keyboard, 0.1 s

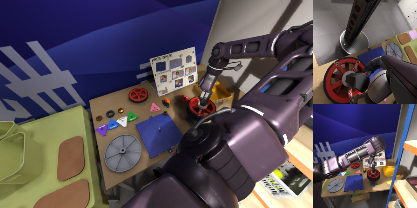R 258 414 425, 26 91 33, -56 42 -72, 51, tips 13 8 104, 20 72 105, 5 70 105, -9 35 51, -18 34 46. Base. Head -48 50. Camera 700, 0 77 64, 100 0 0

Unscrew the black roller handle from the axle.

> a1 e12 x1 index 1 -1 0 ring 0 -3 2 little 0 1 -1
